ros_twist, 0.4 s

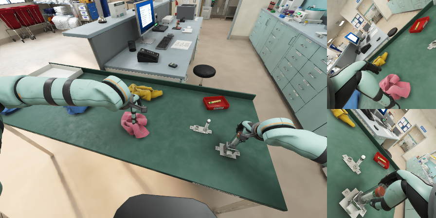R 417 -317 157, -1 0 -100, 99 -14 -1, 35, tips 13 15 104, 18 63 105, 3 61 105. L 430 143 266, 0 0 -100, -100 0 0, 81, tips 13 10 103, 18 -89 104, 3 -89 105. Base. Camera 99 5 641, 69 5 -72, 7 -100 0

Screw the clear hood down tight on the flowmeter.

right_twist: {linear: {x: 0.000, y: 0.000, z: 0.000}, angular: {x: 0.02, y: 0.00, z: 1.61}}
right_gripper: {position: 0.027}
right_thumb: {thumb_x: 0.001, thumb_y: 0.019, thumb_z: 0.000}
right_index: {index_x: 0.000, index_y: -0.016, index_z: 0.000}
right_middle: {middle_x: -0.001, middle_y: -0.016, middle_z: 0.000}
left_twist: {linear: {x: 0.000, y: 0.000, z: 0.000}, angular: {x: 0.00, y: 0.00, z: 0.00}}
left_gripper: {position: 0.081}
left_thumb: {thumb_x: 0.000, thumb_y: 0.000, thumb_z: 0.000}
left_index: {index_x: 0.000, index_y: 0.000, index_z: 0.000}
left_middle: {middle_x: 0.000, middle_y: 0.000, middle_z: 0.000}
cmd_vel: {linear: {x: 0.000, y: 0.000}, angular: {z: 0.000}}
